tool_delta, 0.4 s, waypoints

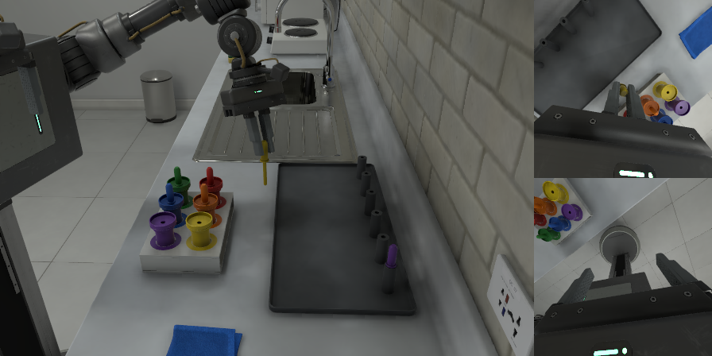R -388 264 650, 0 100 0, -40 0 -92, 110. L -13 403 832, 19 94 -29, -85 1 -53, 13. Base. Camera 606, -1 49 87, 100 2 0

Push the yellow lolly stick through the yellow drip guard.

R500500500 L500648508499499500497 B500500500
